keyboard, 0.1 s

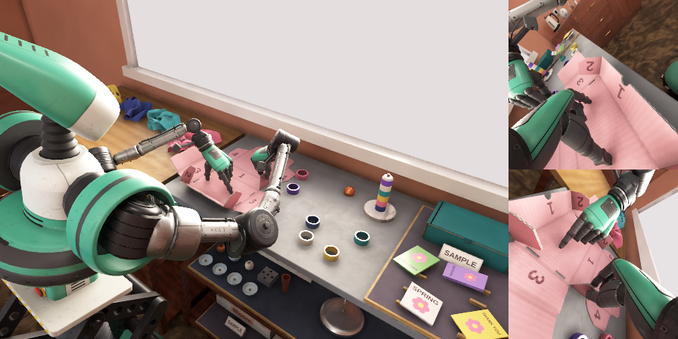R 41 736 1051, 17 96 21, -76 0 65, 0, tips 15 41 125, 16 56 126, 6 43 75, -10 40 66, -22 39 59. L -117 777 1052, 7 100 6, -76 1 65, 73, tips 15 15 122, 15 -103 124, 7 -44 74, -10 -41 66, -22 -39 59. Base. Camera 1590, 0 56 83, 100 0 0

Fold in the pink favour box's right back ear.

R> a4 r4 s4 i1 l1 thumb 1 11 -4 index 2 -8 -4 middle 0 0 -2 ring 0 0 -2 little 1 0 -2 L> x15
